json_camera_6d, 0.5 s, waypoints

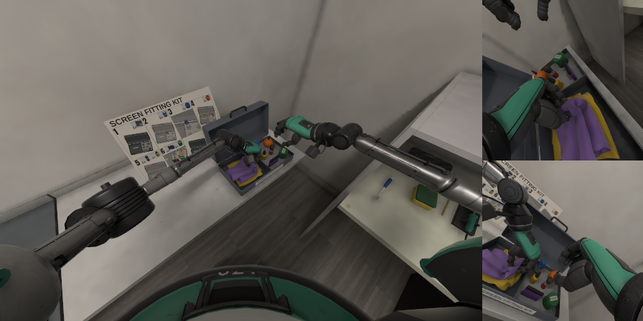R 151 -82 604, -28 31 91, -57 -82 10, 27, tips 15 26 124, 21 68 125, 4 68 125, -13 68 122, -28 70 109. L 47 11 717, 1 64 77, -78 48 -39, 17, tips 15 -31 124, 21 -63 125, 4 -63 125, -13 -63 122, -28 -65 109. Base. Camera 605, 0 -64 -77
{"right": {"position": [0.151, -0.082, 0.604], "rotation": [-0.774, 0.491, -0.399, -0.570, -0.816, 0.100], "gripper": 0.027, "thumb": [0.015, 0.026, 0.124], "index": [0.021, 0.068, 0.125], "middle": [0.004, 0.068, 0.125], "ring": [-0.013, 0.068, 0.122], "little": [-0.028, 0.070, 0.109]}, "left": {"position": [0.047, 0.011, 0.717], "rotation": [0.620, 0.601, -0.504, -0.784, 0.480, -0.393], "gripper": 0.017, "thumb": [0.015, -0.031, 0.124], "index": [0.021, -0.063, 0.125], "middle": [0.004, -0.063, 0.125], "ring": [-0.013, -0.063, 0.122], "little": [-0.028, -0.065, 0.109]}, "base": [0.000, 0.000, 0.000]}

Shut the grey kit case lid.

{"right": {"position": [0.151, -0.082, 0.603], "rotation": [-0.774, 0.491, -0.399, -0.570, -0.816, 0.100], "gripper": 0.027, "thumb": [0.015, 0.025, 0.124], "index": [0.021, 0.068, 0.125], "middle": [0.004, 0.068, 0.125], "ring": [-0.013, 0.068, 0.122], "little": [-0.028, 0.070, 0.109]}, "left": {"position": [0.033, -0.015, 0.664], "rotation": [0.620, 0.601, -0.504, -0.784, 0.480, -0.393], "gripper": 0.017, "thumb": [0.015, -0.031, 0.124], "index": [0.021, -0.063, 0.125], "middle": [0.004, -0.063, 0.125], "ring": [-0.013, -0.063, 0.122], "little": [-0.028, -0.066, 0.109]}, "base": [0.000, 0.000, 0.000]}
